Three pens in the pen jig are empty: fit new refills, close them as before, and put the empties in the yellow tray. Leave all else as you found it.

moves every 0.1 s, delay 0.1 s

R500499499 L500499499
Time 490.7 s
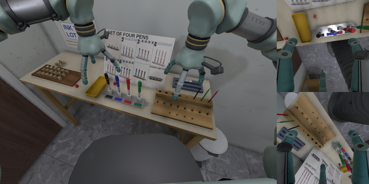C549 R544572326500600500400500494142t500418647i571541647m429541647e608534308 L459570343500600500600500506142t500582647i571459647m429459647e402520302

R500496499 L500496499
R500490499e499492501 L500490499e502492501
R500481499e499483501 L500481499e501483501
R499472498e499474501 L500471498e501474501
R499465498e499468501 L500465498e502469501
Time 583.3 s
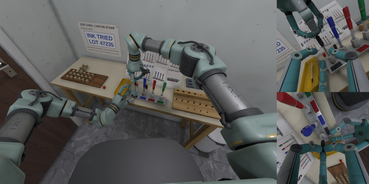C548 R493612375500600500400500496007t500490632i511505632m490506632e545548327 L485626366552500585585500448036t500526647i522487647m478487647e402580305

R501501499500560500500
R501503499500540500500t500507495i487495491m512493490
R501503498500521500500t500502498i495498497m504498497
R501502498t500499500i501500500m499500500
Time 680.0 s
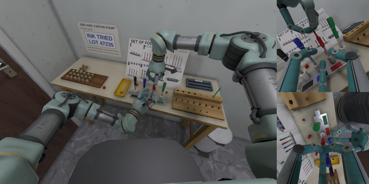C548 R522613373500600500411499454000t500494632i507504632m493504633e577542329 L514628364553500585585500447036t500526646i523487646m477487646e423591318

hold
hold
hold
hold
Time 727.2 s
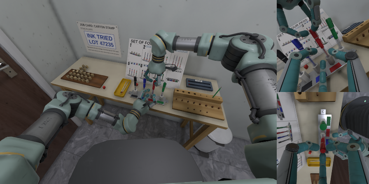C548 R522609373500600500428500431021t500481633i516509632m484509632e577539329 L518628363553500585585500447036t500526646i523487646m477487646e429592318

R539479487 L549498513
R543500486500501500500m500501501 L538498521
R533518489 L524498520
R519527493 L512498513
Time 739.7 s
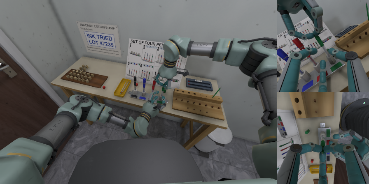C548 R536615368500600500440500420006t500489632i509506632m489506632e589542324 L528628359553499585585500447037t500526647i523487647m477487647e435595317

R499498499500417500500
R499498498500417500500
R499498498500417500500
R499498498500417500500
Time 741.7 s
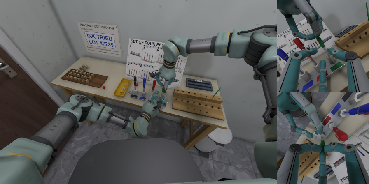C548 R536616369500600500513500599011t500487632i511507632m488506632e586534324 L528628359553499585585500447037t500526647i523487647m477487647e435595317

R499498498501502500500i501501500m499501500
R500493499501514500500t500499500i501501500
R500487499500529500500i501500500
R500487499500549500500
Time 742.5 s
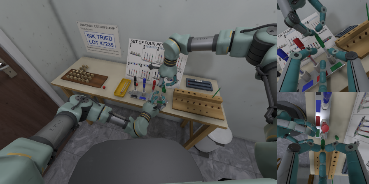C548 R536613368500600500583500556014t500485632i513507632m487507632e587533324 L528628359553499585585500447037t500526647i523487647m477487647e435595317

R499498498500583500500
R500499498500583500500
R499499498500583500500
R499499499500583500500
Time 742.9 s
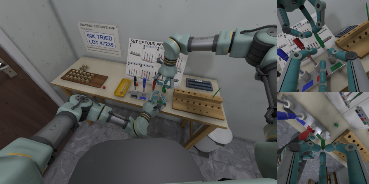C548 R536613368500600500596500471014t500485632i513507632m487507632e588534324 L528628359553499585585500447037t500526647i523487647m477487647e435595317

R499499499500583500500
R499498499500583500500
R499498498500583499500
R499498498500583500500
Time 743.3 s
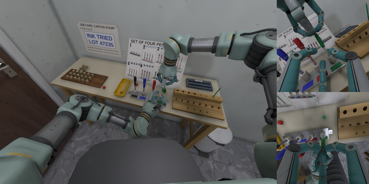C548 R536613368500600500537500407014t500485632i513507632m487507632e588537324 L528628359553499585585500447037t500526647i523487647m477487647e435595317

R499499498500583500500
R499499499501583500500
R500499499500583500500
R499499499500583500500
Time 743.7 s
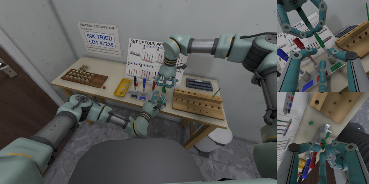C548 R536613368500600500451500413014t500485632i513507632m487507632e589540324 L528628359553499585585500447037t500526647i523487647m477487647e435595317

R499499499500583500500
R499498499500583500500
R499499499500583500500
R499498499500583500500
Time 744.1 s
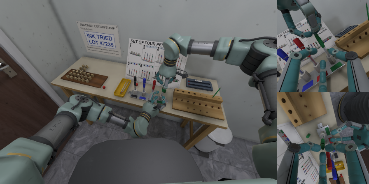C548 R536613369500600500401500484014t500485632i513507632m487507632e590543324 L528628359553499585585500447037t500526647i523487647m477487647e435595317

R499500498500580500500
R499504498500562500500
R499509498500541500500
R500509498500521500500
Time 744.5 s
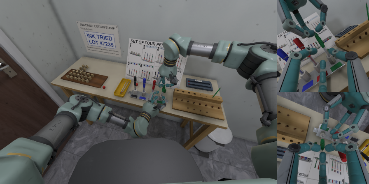C548 R536614368500600500415500553014t500485632i513507632m487507632e590547324 L528628359553499585585500447037t500526647i523487647m477487647e435595317

hold
hold
hold
R499499499
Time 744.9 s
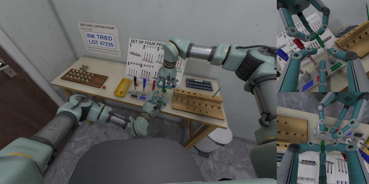C548 R536616368500600500420500560014t500485632i513507632m487507632e591549324 L528628359553499585585500447037t500526647i523487647m477487647e435595317

hold
Rt500504500i497498500m503499500
Ri496498500m504498500
Rt500504500i496498500m504498500
Rt500499500i501500500m502499500
Rt500503498i495497496m505497496
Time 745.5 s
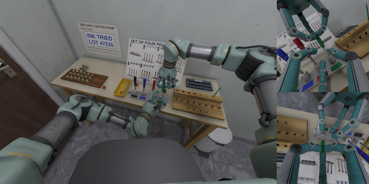C548 R536616368500600500420500560009t500488633i511506633m489506633e590549324 L528628359553499585585500447037t500526647i523487647m477487647e435595317

Rt500508494i489493491m511494491
R499498499
R499495499500496500500
R499493499500489500500
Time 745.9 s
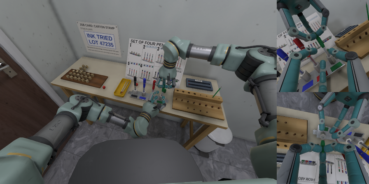C548 R536616368500600500420500559007t500489632i510505632m490505632e590549324 L528628359553499585585500447037t500526647i523487647m477487647e435595317

R499493499500468500500i489494492
R499495499500447500500
R499496499500430499500
R499497498500422500500t500508494i488493490m511494491
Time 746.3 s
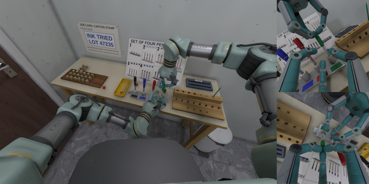C548 R536615368500600500402500518007t500489632i510505632m490505632e590546324 L528628359553499585585500447037t500526647i523487647m477487647e435595317

R499497499500418500500t500510494i486492489m513493490
R499498498500417500500t500510493i485492488m514492489
R499498499500417500500
R499498499501417500500
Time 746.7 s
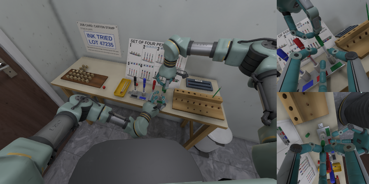C548 R536614368500600500423500436007t500489632i510506632m490506632e589542324 L528628359553499585585500447037t500526647i523487647m477487647e435595317

R499498498500417500500
R499499499500417500500
R499499498500417500500
R499499499500417500500
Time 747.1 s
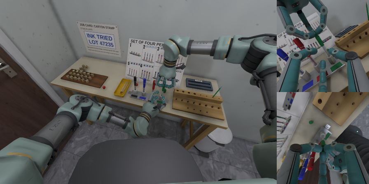C548 R536614368500600500502500400007t500489632i510506632m490506632e589539324 L528628359553499585585500447037t500526647i523487647m477487647e435595317

R499499499500417500500
R499499499500417500500
R499498499500417500500
R499498499501417500500
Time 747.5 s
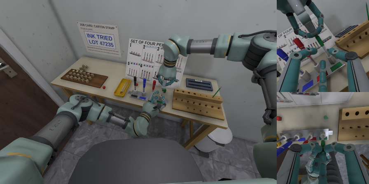C548 R536614368500600500579500439007t500489632i510506632m490506632e588537324 L528628359553499585585500447037t500526647i523487647m477487647e435595317

R499498498500417500500
R499498498500417500500
R499498499500417500500
R499498499500417500500
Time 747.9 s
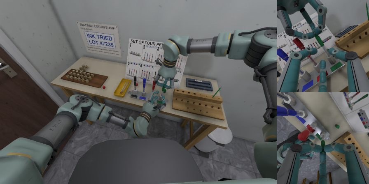C548 R536614368500600500597500524007t500489632i510506632m490506632e587535324 L528628359553499585585500447037t500526647i523487647m477487647e435595317

R499499499500417500500
R499499499500419500500
R499501499500428500500
R500503499500441500500t500508494i488493491m511494491
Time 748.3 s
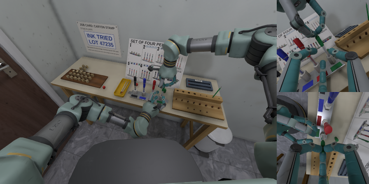C548 R536614368500600500545500589007t500489632i510506632m490506632e586533324 L528628359553499585585500447037t500526647i523487647m477487647e435595317

R499504499500461500500t500503498i496498497m504498497
Rt500499500i501500500m499500500
Rt500498500i502501500m498501500
Rt500497500i502501500
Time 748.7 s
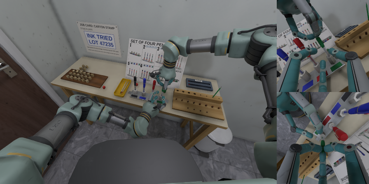C548 R536616369500600500513500599009t500488632i511506632m489506632e586533324 L528628359553499585585500447037t500526647i523487647m477487647e435595317

Rm499501500
R500497498500502500500
R499493498500514500500
R499488499500529500500e497494500
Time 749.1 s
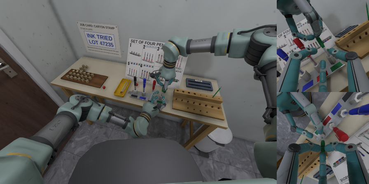C548 R536615368500600500515500599012t500486632i512507632m488507632e586533324 L528628359553499585585500447037t500526647i523487647m477487647e435595317

R499488499500549500500m499501500
R499492499500565500500
R500496498500575500500t500499500i501501500
R500498499500580500500t500499501
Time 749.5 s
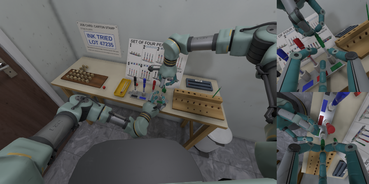C548 R536613368500600500569500573013t500486632i512507632m487507632e586532324 L528628359553499585585500447037t500526647i523487647m477487647e435595317

R499499499500582500500
R499499499500583500500
R499499499501583500500
R499498498501583500500
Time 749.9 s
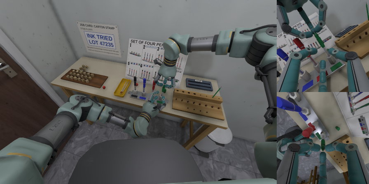C548 R536613369500600500600500493014t500485633i513508632m487508632e587534324 L528628359553499585585500447037t500526647i523487647m477487647e435595317

R499498498500583500500
R499498498500583500500
R499498499500583500500
R500499499500583500500
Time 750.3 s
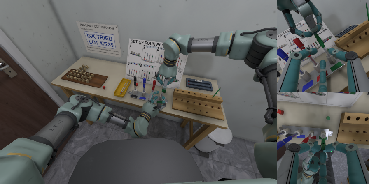C548 R536613368500600500557500418014t500485633i513508632m487508632e588536324 L528628359553499585585500447037t500526647i523487647m477487647e435595317

R499499499500583500500
R500499499500583500500
R499498499500583500500
R499499499500583500500
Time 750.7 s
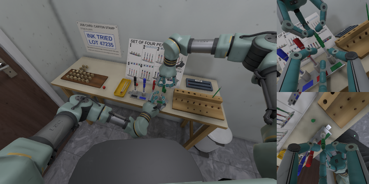C548 R536613369500600500472500404014t500485633i513508632m487508632e589539324 L528628359553499585585500447037t500526647i523487647m477487647e435595317

R499499498500583500500
R499499498500583500500e498507502
R499498498500583500500
R499498499500583500500
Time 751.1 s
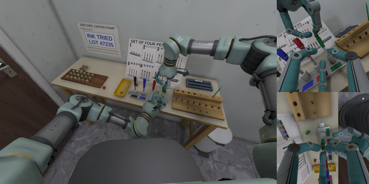C548 R536613368500600500407500462014t500485633i513508632m487508632e589541324 L528628359553499585585500447037t500526647i523487647m477487647e435596317

R499498499500583500500
R499500499500580500500
R499504499500562500500
R499509498500541500500
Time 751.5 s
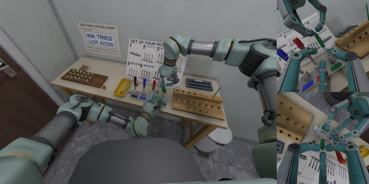C548 R536613368500600500410500544014t500485633i513508632m487508632e590545324 L528628359553499585585500447037t500526647i523487647m477487647e435595317

R500508498500521500500
hold
R499501499
hold
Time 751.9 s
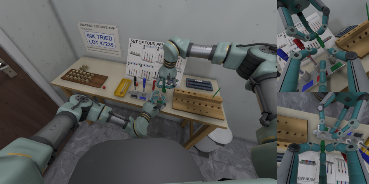C548 R536616368500600500420500560014t500485633i513508632m487508632e590547324 L528628359553499585585500447037t500526647i523487647m477487647e435595317

hold
Rt500504500i497498500m503498500
Rt500505500i496498500m504498500
Rt500505500i496498500m504498500
Rt500500499i500499500m500499500
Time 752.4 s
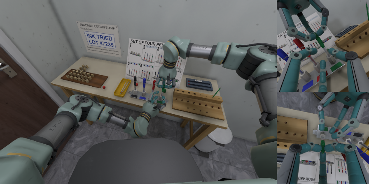C548 R536616368500600500420500560008t500489633i511507633m489507633e590547324 L528628359553499585585500447037t500526647i523487647m477487647e435595317

Rt500504497i494496496m506496496
Rt500508493i489493490m511493490
Rt500512492i485491487m515491487
R499496499500497500500i486492488m514492488
R499493499500489500500
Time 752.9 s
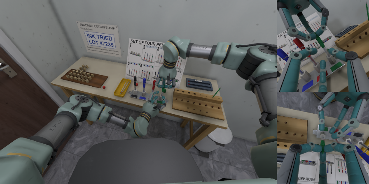C548 R536616368500600500420500560007t500489632i510506632m491506632e590547324 L528628359553499585585500447037t500526647i523487647m477487647e435595317

R499493499501468500500t500511492
R499494499501446500500
R499497498500430500500
R499498498500422499500
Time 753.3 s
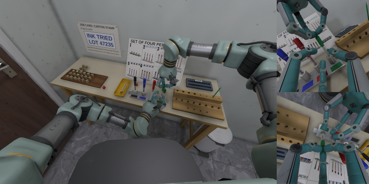C548 R536614368500600500404500528007t500489632i510506632m491506632e590544324 L528628359553499585585500447037t500526647i523487647m477487647e435595317

R499498499500419499500
R499498499500417500500
R499498499500417500500
R499498499500417500500
